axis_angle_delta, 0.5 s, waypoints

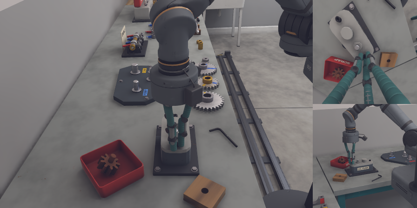R 567 236 79, 0 0 -100, -99 -16 0, 12. Camera 569 751 520, 6 -84 -54, -100 -4 -5

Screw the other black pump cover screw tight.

position: 0.2 0.0 0.0; rotation: 0.00 0.00 -1.00 67.8; gripper: 0.0
